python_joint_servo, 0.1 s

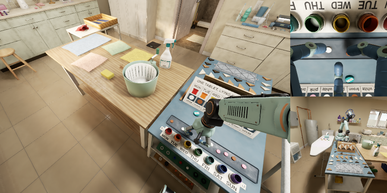R joints -23 18 116 -6 38 -29, 371 171 77, -1 0 -100, 54 84 0, 39, tips 0 -33 135, 22 12 133, -21 12 132. Torso joints 202. Base. Camera 38 256 665, 51 38 -77, 60 -80 0
arm.servo_j([-0.409, 0.310, 2.017, -0.110, 0.657, -0.509])
arm.gripper.move(0.039)
arm.move_thumb(0.000, -0.033, 0.135)
arm.move_index(0.022, 0.012, 0.133)
arm.move_middle(-0.021, 0.012, 0.132)
torso.move(0.202)
base.move(0.000, 0.000, 0.000)

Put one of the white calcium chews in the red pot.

arm.servo_j([-0.423, 0.324, 1.987, -0.111, 0.673, -0.496])
arm.gripper.move(0.031)
arm.move_thumb(0.000, -0.025, 0.133)
arm.move_index(0.020, 0.011, 0.133)
arm.move_middle(-0.020, 0.012, 0.132)
